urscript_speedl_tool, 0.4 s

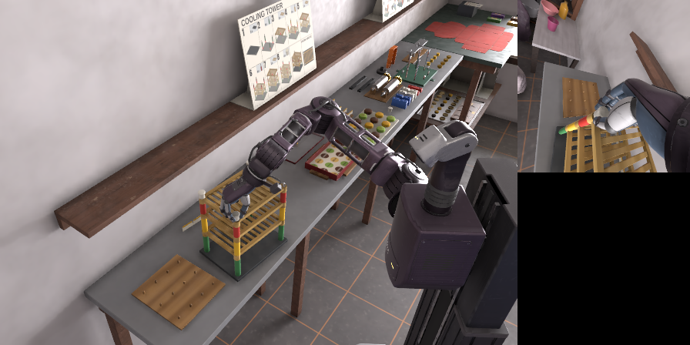R -55 835 888, 0 100 0, -97 0 -24, 10, tips 12 27 104, 21 48 106, 5 50 105, -8 35 47, -18 35 43. Base. Camera 1090, 0 61 79, 100 -1 0

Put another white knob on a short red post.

speedl(in_tool([0.001, 0.000, 0.006, 0.00, 0.00, 0.00]), a=5)
rq_move(255)
set_thumb([0.000, 0.000, 0.000])
set_index([0.000, 0.000, 0.000])
set_middle([0.000, 0.000, 0.000])
set_ring([0.000, 0.000, 0.000])
set_little([0.000, 0.000, 0.000])
set_base([0.000, 0.000, 0.000])
